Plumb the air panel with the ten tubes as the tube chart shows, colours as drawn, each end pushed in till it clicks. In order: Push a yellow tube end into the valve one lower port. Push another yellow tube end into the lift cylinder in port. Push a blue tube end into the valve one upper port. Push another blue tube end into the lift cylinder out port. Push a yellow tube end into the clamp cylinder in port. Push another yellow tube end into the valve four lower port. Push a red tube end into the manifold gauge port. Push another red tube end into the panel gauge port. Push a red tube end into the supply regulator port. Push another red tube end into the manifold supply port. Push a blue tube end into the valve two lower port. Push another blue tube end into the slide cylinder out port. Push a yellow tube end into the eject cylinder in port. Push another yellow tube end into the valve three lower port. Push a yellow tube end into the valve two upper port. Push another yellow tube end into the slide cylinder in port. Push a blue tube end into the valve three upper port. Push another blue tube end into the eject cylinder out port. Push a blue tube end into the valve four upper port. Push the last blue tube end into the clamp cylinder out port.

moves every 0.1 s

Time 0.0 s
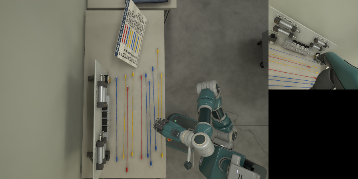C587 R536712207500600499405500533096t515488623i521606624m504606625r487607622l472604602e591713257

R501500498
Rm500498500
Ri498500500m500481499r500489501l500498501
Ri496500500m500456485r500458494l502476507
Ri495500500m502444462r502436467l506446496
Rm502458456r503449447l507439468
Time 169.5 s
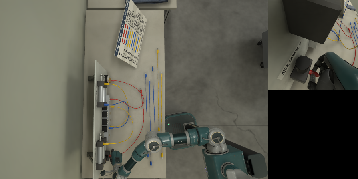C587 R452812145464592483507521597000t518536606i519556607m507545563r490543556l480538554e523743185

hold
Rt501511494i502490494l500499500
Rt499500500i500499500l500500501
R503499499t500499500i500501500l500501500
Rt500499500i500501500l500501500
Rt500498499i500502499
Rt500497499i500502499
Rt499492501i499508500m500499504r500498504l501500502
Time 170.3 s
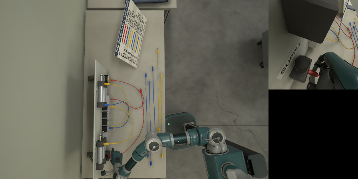C587 R453812145464592483507521597005t519532606i519560607m507545563r490543556l479539554e523743185

Rt499495500m500499506r500499504l500500503
Rr500497504l500500503
Ri499501500m499500506r500499505l500500503
Rt500501500m499500506r500499505l500500503
Rl501500502
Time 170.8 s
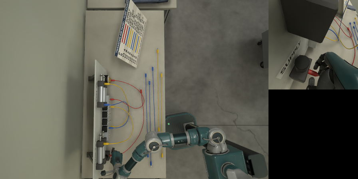C587 R453812145464592483507521597013t518527606i517566608m506544571r490540563l478539558e524743185

Rm500500502
Rm500500501r500500502
R503496500
R507491501
R513487504
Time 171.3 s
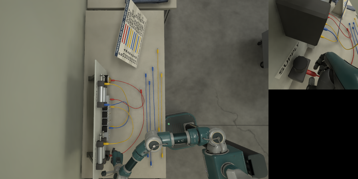C587 R454810145464592483507521597012t518528606i517566608m506544574r490540566l479539559e523741187

R521485508501502500500
R530486514501506500500
R540490519502509500500
R547493523502511499500
R550494524502512499500
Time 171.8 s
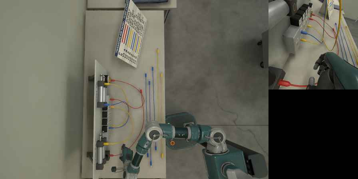C587 R474805155462592490521519596012t518528606i517566608m506544574r490540566l479539559e523735202

R549494524502512499500e504489527
R549494525502512499500e505478522
R548495528503512499500e506476520
R546496531503513499500e507487524
R543499535502514499500e509501533
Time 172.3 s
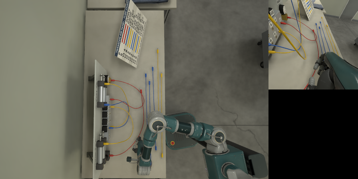C587 R499802171461592502541515590012t518528606i517566608m506544574r490540566l479539559e526727216

R538502540502514499500e511507536
R531504545503514499500
R525506548503514498500
R519508549503513498500
R513510551503512499500
